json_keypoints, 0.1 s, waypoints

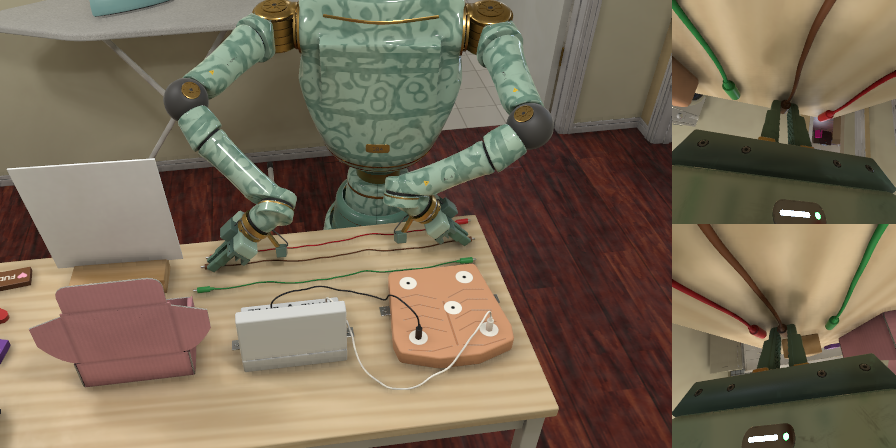R 503 -350 18, 14 -71 -69, 98 21 -1, 11. L 389 202 18, -14 69 -71, -98 -20 0, 12. Base. Camera 1572 27 1080, -75 -7 -66, -8 100 -2
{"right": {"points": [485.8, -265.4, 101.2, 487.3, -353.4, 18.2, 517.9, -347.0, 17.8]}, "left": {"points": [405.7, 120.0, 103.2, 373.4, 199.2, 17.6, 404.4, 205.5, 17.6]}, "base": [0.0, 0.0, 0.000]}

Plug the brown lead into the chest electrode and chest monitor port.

{"right": {"points": [486.9, -269.3, 123.4, 492.4, -351.3, 35.3, 512.2, -348.2, 36.0]}, "left": {"points": [410.3, 120.5, 121.6, 382.9, 200.3, 35.7, 402.4, 204.5, 35.7]}, "base": [-0.4, 0.5, 0.000]}
